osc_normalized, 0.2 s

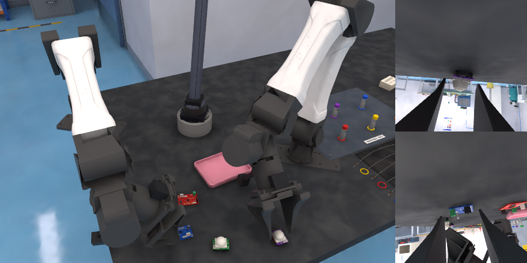R 372 43 21, -37 64 -67, -86 -50 -1, 48. L 322 253 23, 63 42 -65, -50 86 8, 42. Camera 742 186 590, -76 -18 -62, -23 97 0

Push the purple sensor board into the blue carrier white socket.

[-0.007, -0.003, -0.047, -0.006, 0.009, -0.001, -0.28, 0.004, 0.005, -0.032, 0.000, 0.000, 0.000, -0.12]
